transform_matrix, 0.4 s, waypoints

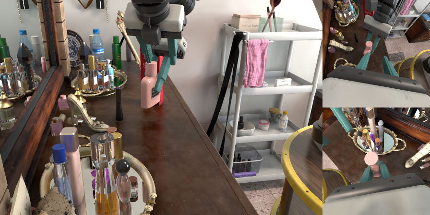R 563 -312 1037, 37 44 -82, 77 -63 1, 25. L 556 -229 1137, -23 -60 -76, -92 38 -2, 45. Camera 689 438 1305, -18 -90 -40, -98 19 1
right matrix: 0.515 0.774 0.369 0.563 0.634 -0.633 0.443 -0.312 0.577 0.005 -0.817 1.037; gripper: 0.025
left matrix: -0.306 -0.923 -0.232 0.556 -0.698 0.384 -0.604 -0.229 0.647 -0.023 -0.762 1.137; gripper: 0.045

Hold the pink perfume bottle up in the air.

right matrix: 0.503 0.790 0.352 0.549 0.642 -0.614 0.460 -0.313 0.579 -0.005 -0.815 1.038; gripper: 0.000
left matrix: -0.375 -0.885 -0.275 0.566 -0.705 0.465 -0.536 -0.278 0.603 -0.007 -0.798 1.140
